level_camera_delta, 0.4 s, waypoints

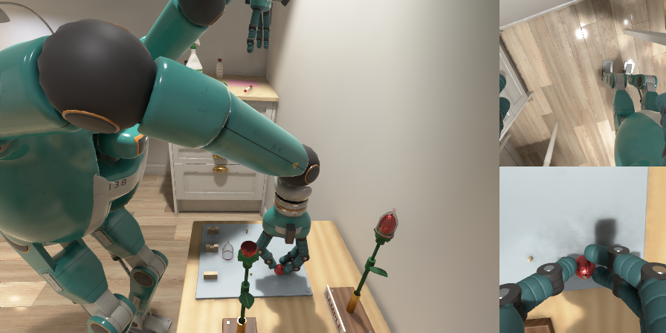R 93 442 381, 0 100 0, 100 0 1, 9, tips 0 -14 145, 12 10 145, -12 15 146. L 27 70 852, 0 100 0, -27 0 -96, 126, tips 0 75 145, 12 -74 147, -12 -74 147. Base. Camera 477, 3 49 87, 100 -7 0

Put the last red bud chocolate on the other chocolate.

R485410473499500499491t500503499i500499500m500495498 L500500500 B500500500
